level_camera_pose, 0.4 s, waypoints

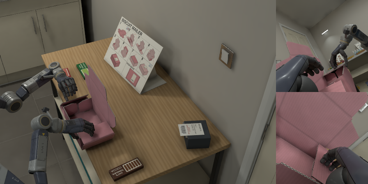R -261 1185 1080, 26 96 14, 87 -30 40, 57, tips 16 15 124, 21 87 125, 4 88 125, -13 80 122, -28 82 109. L -369 1174 1333, 37 55 -75, -34 83 44, 70, tips 15 -4 125, 21 -89 125, 4 -89 126, -12 -90 121, -27 -90 109. Base. Camera 2092, 0 65 76, 100 0 0
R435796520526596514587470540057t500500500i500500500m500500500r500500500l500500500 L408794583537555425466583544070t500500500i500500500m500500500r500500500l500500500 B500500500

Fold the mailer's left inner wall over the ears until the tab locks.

R435800520522597512588475540042t501505500i500496500m500499501 L407794585539557427464582545065t500498500i500504500m500504500r500504500l499502500
